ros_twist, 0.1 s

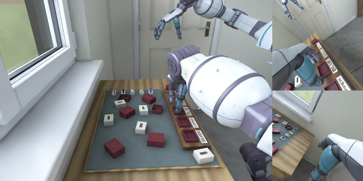R 588 -512 265, 0 0 -100, 100 0 0, 119, tips 21 -14 152, 30 130 154, 6 130 155. L 648 -24 68, 2 1 -100, 6 100 1, 62, tips 21 -17 153, 34 -99 155, 9 -100 155. Base. Camera 843 619 452, -4 -90 -44, -100 5 -1

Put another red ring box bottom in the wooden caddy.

right_twist: {linear: {x: 0.000, y: 0.000, z: 0.000}, angular: {x: 0.00, y: 0.00, z: 0.00}}
right_gripper: {position: 0.119}
right_thumb: {thumb_x: 0.000, thumb_y: 0.000, thumb_z: 0.000}
right_index: {index_x: 0.000, index_y: 0.000, index_z: 0.000}
right_middle: {middle_x: 0.000, middle_y: 0.000, middle_z: 0.000}
left_twist: {linear: {x: 0.147, y: -0.064, z: -0.002}, angular: {x: -0.01, y: 0.02, z: -0.53}}
left_gripper: {position: 0.066}
left_thumb: {thumb_x: 0.000, thumb_y: 0.000, thumb_z: 0.000}
left_index: {index_x: 0.000, index_y: 0.000, index_z: 0.000}
left_middle: {middle_x: 0.000, middle_y: 0.000, middle_z: 0.000}
cmd_vel: {linear: {x: 0.000, y: 0.000}, angular: {z: 0.00}}
